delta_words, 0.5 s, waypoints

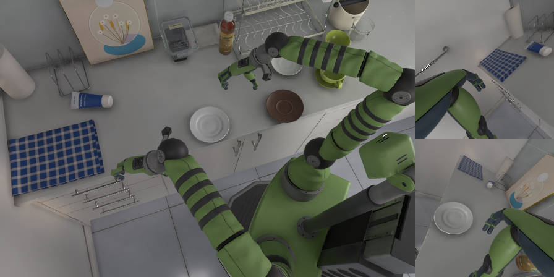R 140 1042 656, 9 100 1, -99 9 11, 91, tips 16 -12 144, 23 95 144, 6 94 144. L -182 985 296, 0 100 0, 100 0 2, 118, tips 15 27 141, 23 -110 144, 6 -110 144. Camera 1177, 2 92 39, 100 -2 0

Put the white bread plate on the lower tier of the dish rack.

R left 56 down 22 near 44 ccw 11 tipright 3 close 16t499510501i500491500m500490500 L left 47 up 11 near 60 ccw 8
